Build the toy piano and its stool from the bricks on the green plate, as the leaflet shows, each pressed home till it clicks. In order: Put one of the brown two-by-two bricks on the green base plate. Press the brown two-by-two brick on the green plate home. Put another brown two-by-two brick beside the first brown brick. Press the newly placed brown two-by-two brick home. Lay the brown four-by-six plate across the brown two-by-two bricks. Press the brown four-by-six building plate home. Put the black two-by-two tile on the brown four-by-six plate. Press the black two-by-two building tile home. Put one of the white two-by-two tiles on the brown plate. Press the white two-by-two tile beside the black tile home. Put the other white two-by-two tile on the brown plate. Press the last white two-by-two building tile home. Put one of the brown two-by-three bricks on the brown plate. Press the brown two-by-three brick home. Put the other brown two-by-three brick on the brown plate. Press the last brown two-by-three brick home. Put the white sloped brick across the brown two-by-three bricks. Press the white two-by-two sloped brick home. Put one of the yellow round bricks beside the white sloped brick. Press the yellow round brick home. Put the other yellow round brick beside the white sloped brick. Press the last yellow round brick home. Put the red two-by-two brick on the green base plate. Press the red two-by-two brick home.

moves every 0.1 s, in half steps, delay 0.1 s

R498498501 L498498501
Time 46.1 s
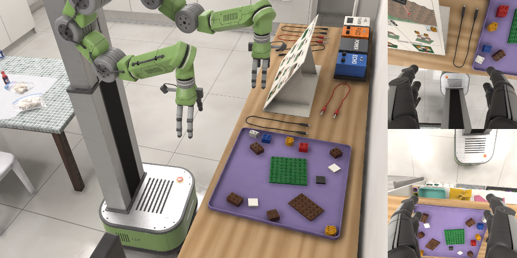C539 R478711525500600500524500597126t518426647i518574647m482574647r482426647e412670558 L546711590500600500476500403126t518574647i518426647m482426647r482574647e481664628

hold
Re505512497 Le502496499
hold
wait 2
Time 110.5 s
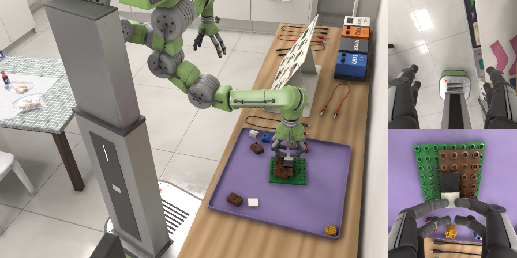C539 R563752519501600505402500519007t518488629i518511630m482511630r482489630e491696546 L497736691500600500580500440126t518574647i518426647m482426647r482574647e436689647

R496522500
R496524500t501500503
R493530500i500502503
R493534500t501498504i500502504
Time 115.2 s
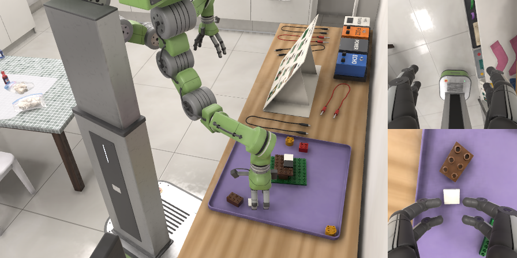C539 R532757472500600500506500600035t519474631i518525631m482525630r482475631e486700534 L497736691500600500580500440126t518574647i518426647m482426647r482574647e436689647

R498498503
R499500506 B498499499
R501500510 B497498498
R503500511 B496498497
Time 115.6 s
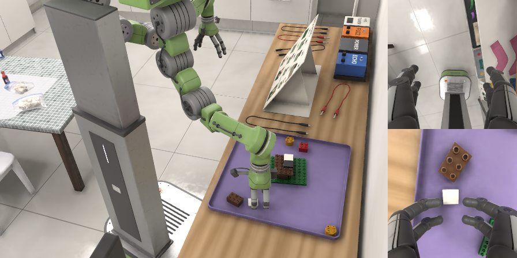C539 R532757473500600499506501600035t519474631i518525631m482525630r482475631e486701534 L497736691500600500580500440126t518574647i518426647m482426647r482574647e436689646

R505498515 B495498497
R507498520500498500500 B493497496
R507498523 B492496496
R508500526500498500500 B491496495
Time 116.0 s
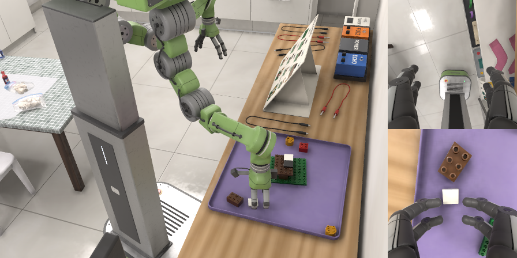C539 R532757473499600499506501600035t519474631i518525631m482525630r482475631e484701533 L498736687500600500579500439126t518574647i518426647m482426647r482574647e437689644

R509500528500498500500 B490496494
R511498534500496500500 B489495493
R510498535 B489494493
R513500537501498498500 B488494493
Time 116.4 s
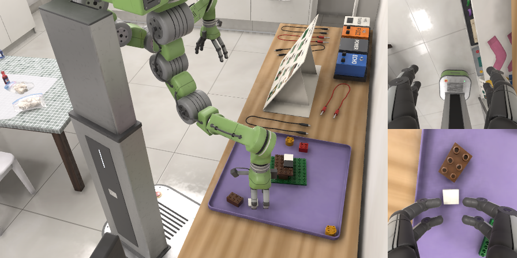C539 R532757473499600499506501600035t519474631i518525631m482525630r482475631e482702531 L499736681500600500578500437126t518574647i518426647m482426647r482574647e437689639

R514500540501496498500 B487494492
R514500542 B486494492
R513498543502496501500 B486493492
R515498544 B486493492
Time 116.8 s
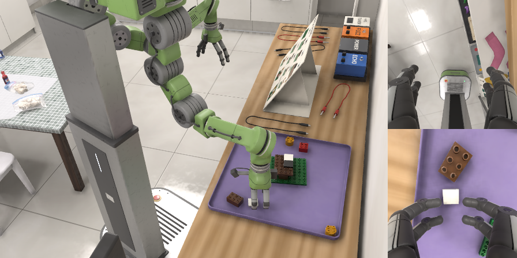C539 R532758473499600499506501600035t519474631i518525631m482525630r482475631e478703528 L500736673500600500576500435126t518574647i518426647m482426647r482574647e437689632

R517498545501496498500 B485493491
R516500547501496498500 B485493491
R516498548 B485493491
R516498548500496500500 B485493491
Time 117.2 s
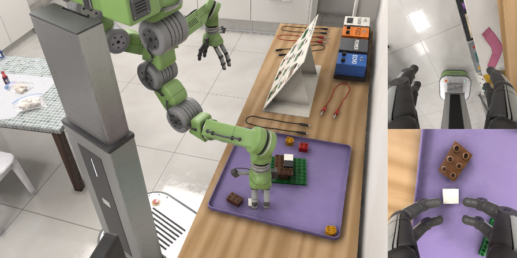C539 R532757473499600499506501600035t519474631i518525631m482525630r482475631e474703523 L502736664500600500575500433126t518574647i518426647m482426647r482574647e438689625

R516498546 B485493490
R514500545501496498500 B485493491
R514500544503496499500 B485493491
R515498544 B485493491
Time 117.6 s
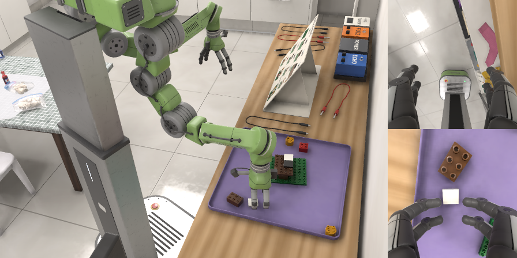C539 R532758473500600499506501600035t519474631i518525631m482525630r482475631e469704517 L503736654500600500573500431126t518574647i518426647m482426647r482574647e438689617

R515498544500496500500 B486494492
R513500543 B487494492
R513498541501496498500 B487494492
R512498538 B488494493
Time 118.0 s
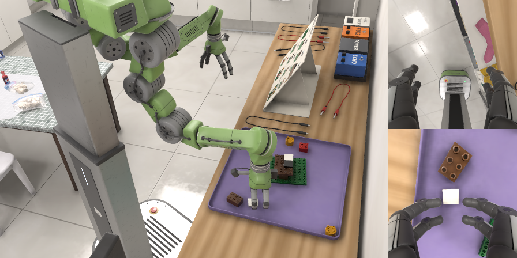C539 R531757473499600499506501600035t519474631i518525631m482525630r482475631e465704511 L503736646500600500571500429126t518574647i518426647m482426647r482574647e437689610

R512498533 B489495494
R511498531502498501500 B490495494
R509498530500496500500 B490495494
R508498527 B491496495
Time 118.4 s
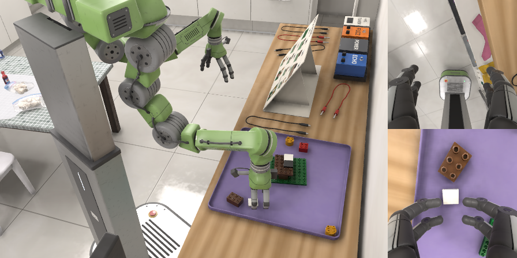C539 R532757473499600499506501600035t519474631i518525631m482525630r482475631e463704506 L504736639500600500570500428126t518574647i518426647m482426647r482574647e437689604

R506498522501498498500 B493497495
R505498519 B494497496
R504498517 B495497497
R504498512 B496498498
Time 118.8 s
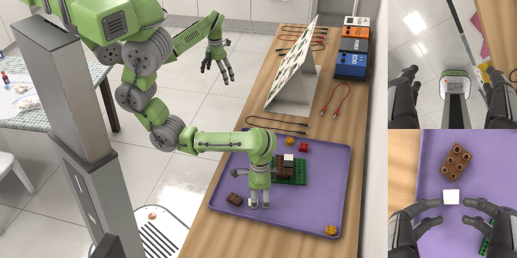C539 R531757473500600499506501600035t519474631i518525631m482525630r482475631e461705502 L504736634500600500569500427126t518574647i518426647m482426647r482574647e437689601

R502500507502498501500 B497499498
R499500504
hold
hold
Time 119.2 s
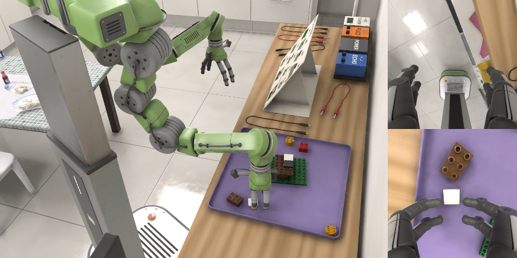C539 R531758472499600500506500600035t519474631i518525631m482525630r482475631e461705500 L504736633500600500568500427126t518574647i518426647m482426647r482574647e437689599

R497498501
hold
hold
hold
R496506499
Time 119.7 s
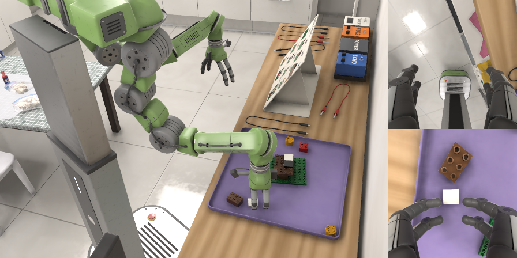C539 R531758473499600500506500600035t519474631i518525631m482525630r482475631e460705500 L504736633500600500568500427126t518574647i518426647m482426647r482574647e437689599

R496514499501500498500
R496518499
R498518499
R498512499
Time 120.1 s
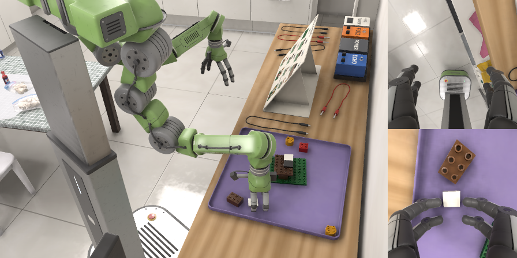C539 R531760472500600500506500600035t519474631i518525631m482525630r482475631e460705500 L504736633500600500568500427126t518574647i518426647m482426647r482574647e437689599

hold
hold
Rt500503500i500497500m500497500r500503500
Rt500505500i500495500m500495500r500505500
Rt500505500i500495500r500505500
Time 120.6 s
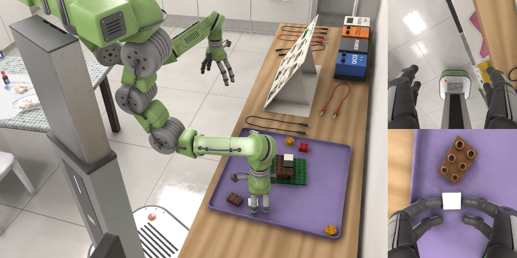C539 R531762472500600500506500600034t519475631i518525631m482525630r482475631e460706500 L504736633500600500568500427126t518574647i518426647m482426647r482574647e437689599

Ri500495500m500495500r500505500
Rt500498500i500500499m500495500r500505500
Rt500499499i500498499m500499500r500501499
Rt500501498i500495497m500497498r500503498
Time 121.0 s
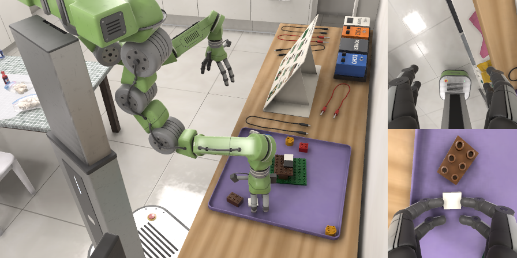C539 R531762472500600500506500600027t519478631i518522631m482519630r482481631e460706500 L504736633500600500568500427126t518574647i518426647m482426647r482574647e437689599

Ri500494498m500497498r500503498
Rt500504499i500493498m500496498r500505498
hold
Rm500498500
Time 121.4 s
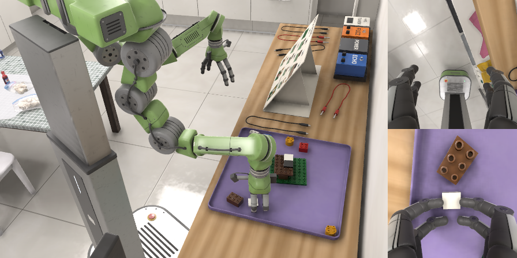C539 R531762472500600500506500600026t519478630i518520630m482515628r482485629e460706500 L504736633500600500568500427126t518574647i518426647m482426647r482574647e437689599

Rt500504499r500501500
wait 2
R496496500
R499488502500504500500
R510476508500520500500
R521468517500538500500t500506498i500491497m500497499r500503499
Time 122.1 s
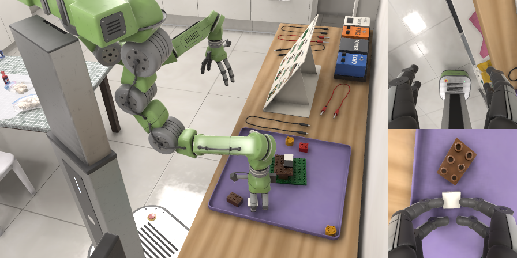C539 R531761473500600500507500600025t519478630i518520631m482514629r482487628e460705500 L504736633500600500568500427126t518574647i518426647m482426647r482574647e437689599

R530468527500558500500
R539472532500574500500
R543476534500580500500
R542478536501580498500
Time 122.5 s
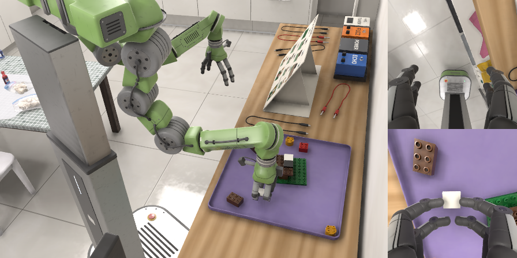C539 R538754478500600500546500589025t519479631i518520631m482511628r482489628e465705499 L504736633500600500568500427126t518574647i518426647m482426647r482574647e437689599

R542476536501580498500
R545474534501580498500
R543476534501580498500
R542478536501580498500
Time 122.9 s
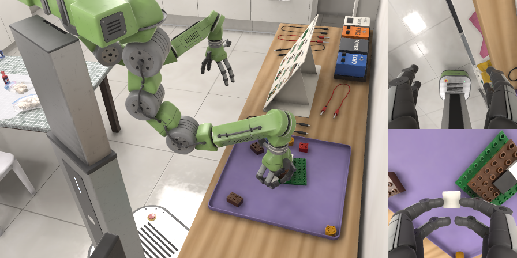C539 R548750485500600500588500547025t519479631i518520631m482511628r482489627e474705499 L504736633500600500568500427126t518574647i518426647m482426647r482574647e437689599

R540488535502578501500
R537500532502570501500
R523514519501546498500
R507520509501522498500
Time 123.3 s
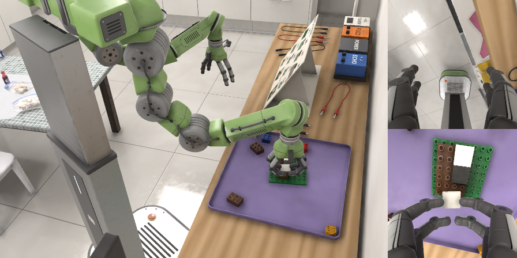C539 R557748493499600500600501491025t519479631i518520631m482511628r482489627e483704500 L504736633500600500568500427126t518574647i518426647m482426647r482574647e437689599

R499514502
hold
hold
hold
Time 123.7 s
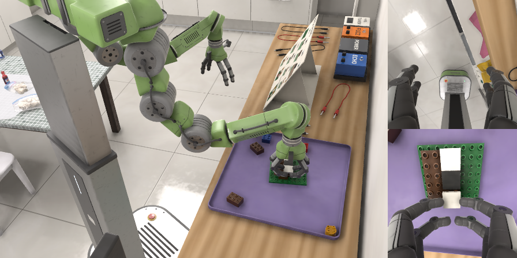C539 R559751494500600500598501481025t519479631i518520631m482511628r482489627e484705500 L504736633500600500568500427126t518574647i518426647m482426647r482574647e437689599

hold
R497500501
R497502501
R497502501
R499502502
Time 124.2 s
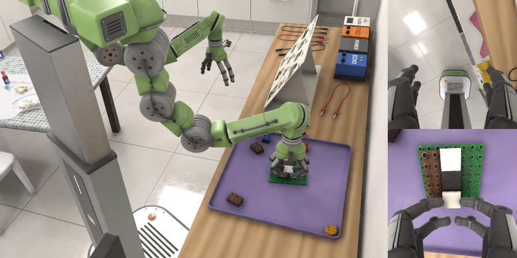C539 R559752494500600500598500482025t519479631i518520631m482511628r482489627e484705500 L504736633500600500568500427126t518574647i518426647m482426647r482574647e437689599

R499502502
hold
R497500501
R497502501
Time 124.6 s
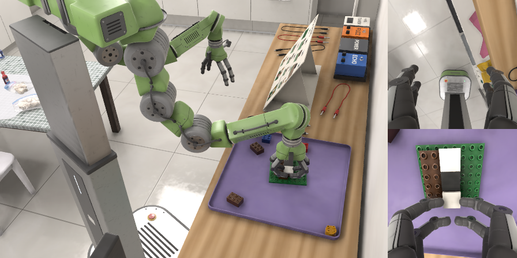C539 R559752494500600500598500482025t519479631i518520631m482511628r482489627e484705500 L504736633500600500568500427126t518574647i518426647m482426647r482574647e437689599

hold
R497504501
hold
hold
hold
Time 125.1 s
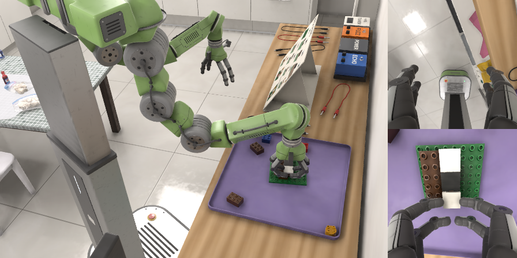C539 R559752494500600501598500482025t519479631i518520631m482511628r482489627e484705500 L504736633500600500568500427126t518574647i518426647m482426647r482574647e437689599

hold
hold
R496500500
R496498500
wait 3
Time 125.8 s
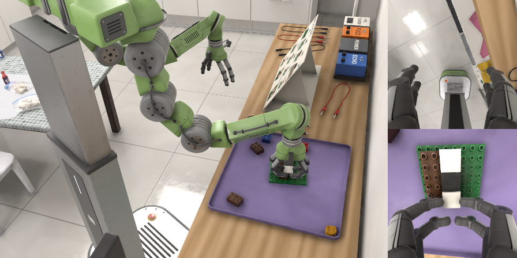C539 R559752494500600500598500482025t519479631i518520631m482511628r482489627e484705500 L504736633500600500568500427126t518574647i518426647m482426647r482574647e437689599

hold
R497500501
hold
R497502501
R497504501
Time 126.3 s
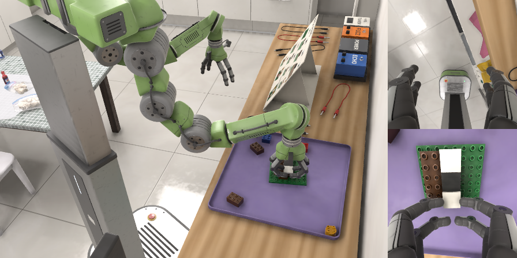C539 R559752494500600500598500482025t519479631i518520631m482511628r482489627e484705500 L504736633500600500568500427126t518574647i518426647m482426647r482574647e437689599

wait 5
R497502501t500503499i500495498
R497500501t500501500i500499500
Rt500499500i500501500m500501500r500499500
R497498501t500498500i500502500m500502500r500498500
R495494502496500500500t500497500i500503500m500503500r500497500
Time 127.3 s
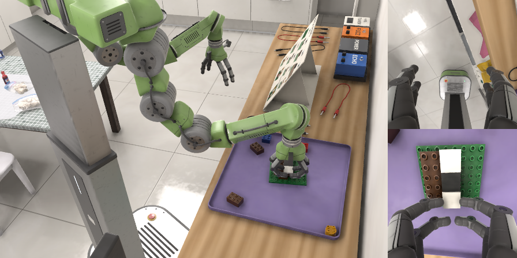C539 R559753495500600501598500482026t519478631i518520631m482511628r482489627e484705500 L504736633500600500568500427126t518574647i518426647m482426647r482574647e437689599

R495490502494500500500t500496500i500504500m500504500r500496500
R495488502494500500500t500495500i500506500m500511502r500489502
R496488500494500500500t500508500i500496499m500500503r500500503
R496492499496500500500t500511500i500489500r500502503
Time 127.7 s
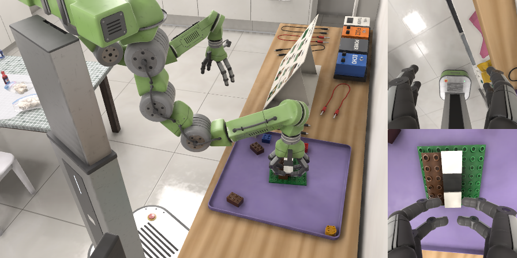C539 R558751495500600496598500482035t519474631i518525631m482518629r482482628e483705501 L504736633500600500568500427126t518574647i518426647m482426647r482574647e437689599

R496498500t500505499i500487499m500496501r500503501
Rt500505499i500495499m500496500r500504500
R497502501t500503500i500496500m500497500r500503500
R498502499t500503500i500498500
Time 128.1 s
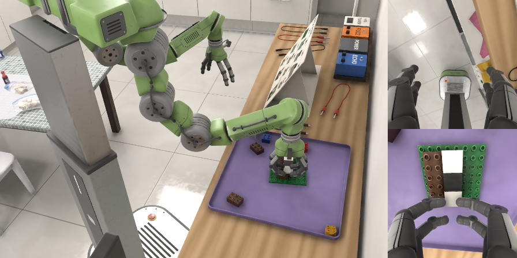C539 R558751495499600495598500482015t519483630i518514630m482514630r482486630e483705501 L504736633500600500568500427126t518574647i518426647m482426647r482574647e437689599

R498502499t500503500
R496504499t500501499i500497499m500497499r500503499
R496510500t500503498i500494497m500494497r500506497
R497514501t499500500i500499500m500499500r500501500
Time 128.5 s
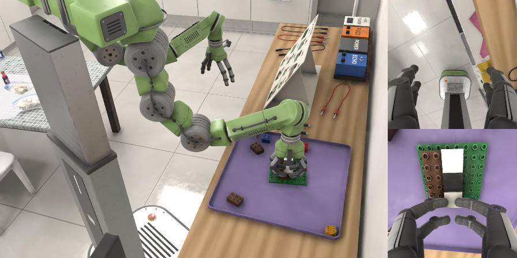C539 R558752495499600495598500482009t519487630i518511630m482511630r482489630e483705501 L504736633500600500568500427126t518574647i518426647m482426647r482574647e437689599

R496518500t500502500i500498499m500498499r500502499
R496522500t500503500i500498500m500497499r500502499
R496524500m500498498
R494528500t500500502i500499501m500499499
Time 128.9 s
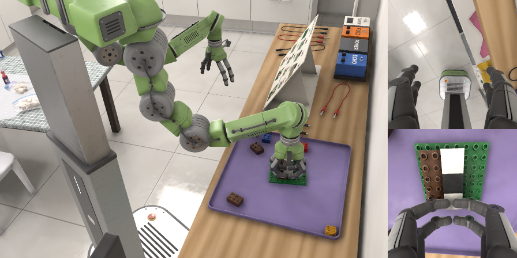C539 R558754495500600496598499482001t518490626i518507627m482508629r482492629e483706501 L504736633500600500568500427126t518574647i518426647m482426647r482574647e437689599

R494532500i500501503r500499501
R494532500t500497505i500503504m500502501
Rr500498501
R494532500
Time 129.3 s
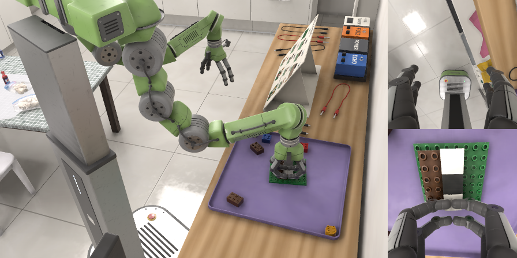C539 R558754495501600497598498482000t518492624i518506625m482508628r482492629e483706501 L503736633500600500568500427126t518574647i518426647m482426647r482574647e437689599

hold
Ri500502505m500499500r500501500
R494532500t500498505i500501504m500498499r500502499
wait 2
R494518500
R493500502i500502505
R489476511494494504500t500493506i500506505m500505501r500495501
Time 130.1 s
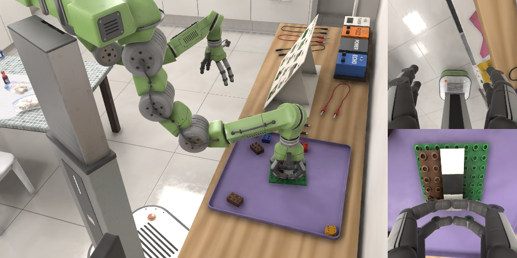C539 R558754495501600497598498482000t518492624i518506625m482508628r482492629e483706501 L504736633500600500568500427126t518574647i518426647m482426647r482574647e437689599

R484456526497486501500t500486505i500515505m500514503r500486502
R467462558500470500500t500483502i500519502m500519502r500481502
R451484588502454501500t500486501i500516501m500516501r500484501
R442498604504444501500i500510500m500510500
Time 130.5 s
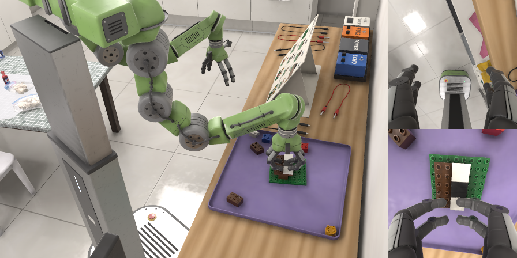C539 R555748502500600496600500494022t518480631i518518630m482518630r482482630e480705503 L505736633500600500568500427126t518574647i518426647m482426647r482574647e437689599

R444502607504442501500
R450506601504446501500
R457510588506454502500
R468516561504468501500
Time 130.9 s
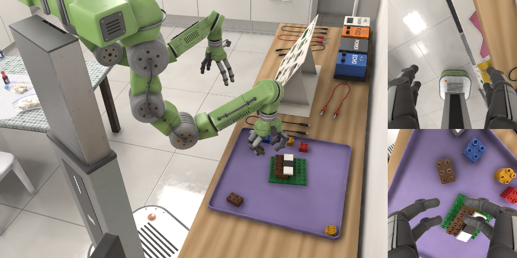C539 R544748524501600498594500534040t518471631i518528630m482528630r482473631e471707506 L504736633500600500568500427126t518574647i518426647m482426647r482574647e437689599

R481518533502482501500
R490512513502492501500
hold
hold
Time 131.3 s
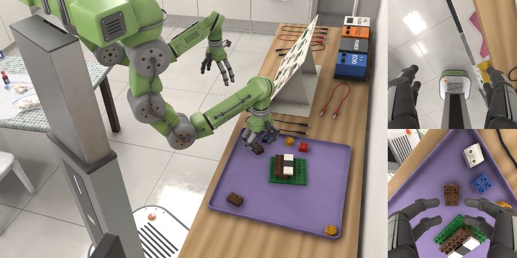C539 R539752533501600499587500549040t518471631i518528630m482528630r482472631e469708507 L504736633500600500568500427126t518574647i518426647m482426647r482574647e437689599

R498498499502500501500
hold
hold
hold
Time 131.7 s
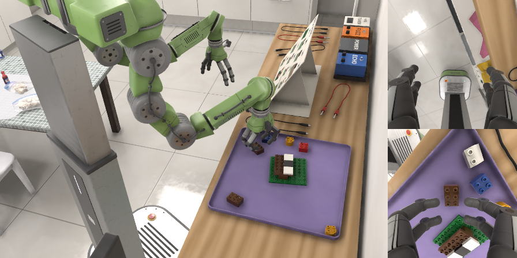C539 R539752533500600500587500550040t518471631i518528630m482528630r482472631e469708507 L504736633500600500568500427126t518574647i518426647m482426647r482574647e437689599

hold
R498500499
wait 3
R498508499
R499518497
R497528497
